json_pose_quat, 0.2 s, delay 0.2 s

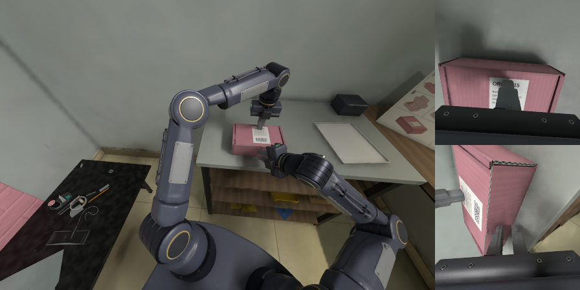R 446 31 41, 50 61 -62, -40 -47 -79, 14. L 567 77 83, 3 1 -100, 35 -94 0, 0. Base. Camera 43 34 509, 60 29 -75, 43 -90 0
{"right": {"position": [0.446, 0.031, 0.041], "rotation": [0.412, -0.845, 0.306, -0.147], "gripper": 0.014}, "left": {"position": [0.567, 0.077, 0.083], "rotation": [0.002, -0.984, -0.178, -0.014], "gripper": 0.000}, "base": [0.000, 0.000, 0.000]}

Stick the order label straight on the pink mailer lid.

{"right": {"position": [0.446, 0.030, 0.042]}, "left": {"position": [0.536, 0.065, 0.078], "rotation": [0.002, -0.984, -0.178, -0.012]}}
